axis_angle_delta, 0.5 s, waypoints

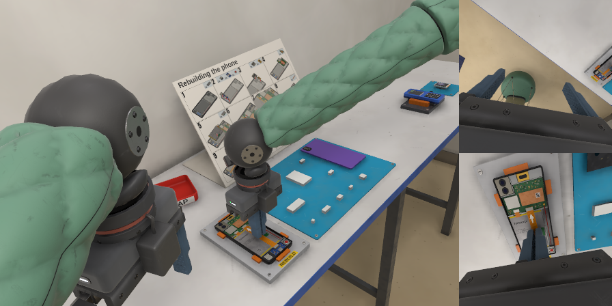R 754 -447 36, 0 0 -100, -38 -92 0, 3. L 729 -108 243, 0 0 -100, 0 -100 0, 110. Camera 516 69 569, 41 -75 -51, -91 -40 -13

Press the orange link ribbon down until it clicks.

right position: 0.0 0.0 -1.0; rotation: -0.75 -0.60 0.26 0.1; gripper: 0.6
left position: 0.0 0.0 0.0
